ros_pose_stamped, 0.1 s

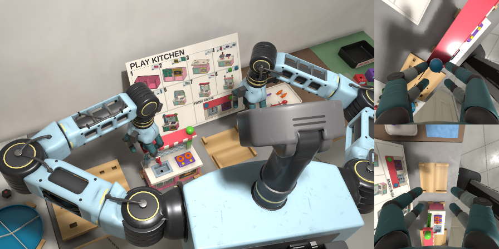R 453 -124 221, -1 0 -100, -96 -29 1, 51, tips 19 -34 130, 19 34 131, -19 34 131, -19 -34 131. L 380 207 185, 0 0 -100, -64 -77 0, 30, tips 19 23 131, 19 -23 131, -19 -23 131, -19 23 131. Base. Camera -221 255 1109, 58 -16 -80, -18 -98 7
right_pose: {position: {x: 0.4530, y: -0.1236, z: 0.2208}, orientation: {x: 0.803, y: -0.596, z: -0.004, w: 0.001}}
right_gripper: {position: 0.0515}
right_thumb: {thumb_x: 0.0186, thumb_y: -0.0336, thumb_z: 0.1305}
right_index: {index_x: 0.0186, index_y: 0.0341, index_z: 0.1312}
right_middle: {middle_x: -0.0186, middle_y: 0.0338, middle_z: 0.1308}
right_ring: {ring_x: -0.0186, ring_y: -0.0339, ring_z: 0.1310}
left_pose: {position: {x: 0.3796, y: 0.2070, z: 0.1853}, orientation: {x: -0.940, y: 0.342, z: -0.002, w: 0.001}}
left_gripper: {position: 0.0302}
left_thumb: {thumb_x: 0.0189, thumb_y: 0.0230, thumb_z: 0.1312}
left_index: {index_x: 0.0186, index_y: -0.0234, index_z: 0.1306}
left_middle: {middle_x: -0.0186, middle_y: -0.0230, middle_z: 0.1309}
left_ring: {ring_x: -0.0186, ring_y: 0.0233, ring_z: 0.1306}
base: {forward: 0.0000, left: 0.0000, turn_left: 0.000}

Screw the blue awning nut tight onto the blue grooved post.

right_pose: {position: {x: 0.4531, y: -0.1238, z: 0.2207}, orientation: {x: 0.803, y: -0.596, z: -0.004, w: 0.001}}
right_gripper: {position: 0.0520}
right_thumb: {thumb_x: 0.0186, thumb_y: -0.0338, thumb_z: 0.1305}
right_index: {index_x: 0.0186, index_y: 0.0350, index_z: 0.1312}
right_middle: {middle_x: -0.0186, middle_y: 0.0347, middle_z: 0.1308}
right_ring: {ring_x: -0.0186, ring_y: -0.0347, ring_z: 0.1310}
left_pose: {position: {x: 0.3784, y: 0.2051, z: 0.1847}, orientation: {x: -0.962, y: 0.271, z: -0.001, w: 0.001}}
left_gripper: {position: 0.0222}
left_thumb: {thumb_x: 0.0189, thumb_y: 0.0180, thumb_z: 0.1312}
left_index: {index_x: 0.0186, index_y: -0.0201, index_z: 0.1306}
left_middle: {middle_x: -0.0186, middle_y: -0.0187, middle_z: 0.1309}
left_ring: {ring_x: -0.0186, ring_y: 0.0198, ring_z: 0.1306}
base: {forward: -0.0002, left: 0.0001, turn_left: 0.000}
